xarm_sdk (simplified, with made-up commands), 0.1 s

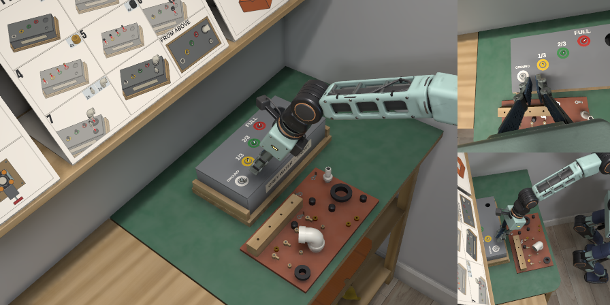R 656 316 938, 42 24 -87, 49 -87 0, 12. Base. Camera -103 726 1871, 64 -28 -71, -49 -87 -10
arm.set_servo_cartesian([655.5, 316.1, 938.1, 179.8, -29.0, 29.7])
arm.set_gripper_position(74)
base.move(0.0, 0.0, 0.0)

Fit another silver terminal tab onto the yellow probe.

arm.set_servo_cartesian([652.4, 262.3, 937.7, 179.9, -24.7, 28.2])
